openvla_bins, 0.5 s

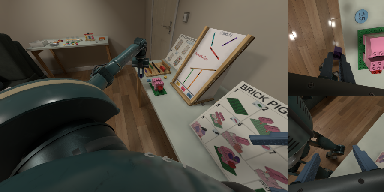R 213 114 163, -67 31 67, 37 -64 68, 73. L -22 -151 703, 0 73 68, 99 7 -8, 14. Base. Head 45 43. Camera 483, 0 -73 -68

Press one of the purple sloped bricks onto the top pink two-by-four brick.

128 128 128 128 128 128 168 205 135 106 101 86 87 0 128 128 128 128 128
